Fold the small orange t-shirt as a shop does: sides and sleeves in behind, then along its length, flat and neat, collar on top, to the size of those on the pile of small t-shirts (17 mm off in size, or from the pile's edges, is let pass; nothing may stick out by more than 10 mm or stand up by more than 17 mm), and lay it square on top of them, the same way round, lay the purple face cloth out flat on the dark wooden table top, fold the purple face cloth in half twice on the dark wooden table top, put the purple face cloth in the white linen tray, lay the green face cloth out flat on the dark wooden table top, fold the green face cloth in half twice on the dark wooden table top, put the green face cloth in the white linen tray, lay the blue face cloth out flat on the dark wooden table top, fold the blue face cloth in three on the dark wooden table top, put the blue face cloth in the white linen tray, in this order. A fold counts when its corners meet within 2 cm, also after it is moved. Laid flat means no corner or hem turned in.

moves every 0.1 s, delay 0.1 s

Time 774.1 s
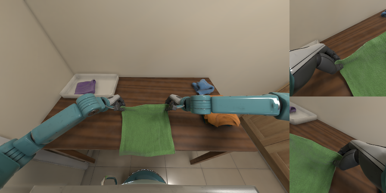C548 R532616329466594500501501600000t516542623i521556625m504554623e614548280 L469616329534594500499500400000t517459623i521444624m504446623e393587264 E500549

B510500500
hold
hold
hold
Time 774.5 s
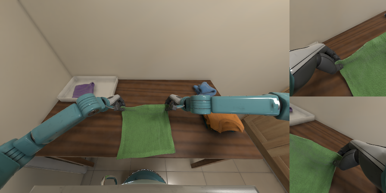C548 R532616329466594500501501600000t516542623i521556625m504554623e614548279 L469616330534594500499500400000t517459623i521444624m504446623e393587263 E500549

hold
hold
hold
R500502503497500500500 L500502503497500500500
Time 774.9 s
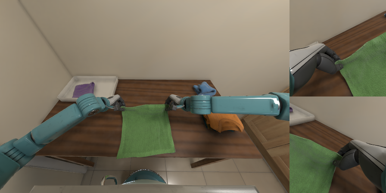C548 R532616329466594500501500600000t516542623i521556625m504554623e614548280 L469616330534594500499500400000t517459623i521444624m504446623e393587264 E500549

R500504507494500500500 L500504507494500500500
R500506512491500500500 L500505512491500500500
R501507514488500500500 L499507515488500500500
R501508515487500500500 L499508516487500500500
